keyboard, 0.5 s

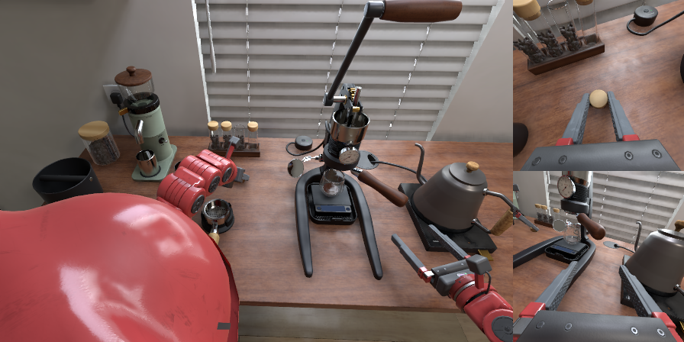R 363 547 362, -19 22 96, 97 -9 21, 80. L -53 617 628, 21 74 63, 95 0 -32, 33. Camera 638, 0 69 73, 100 0 0

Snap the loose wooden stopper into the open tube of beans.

L> r45 w16 i3 e6 l2 x32
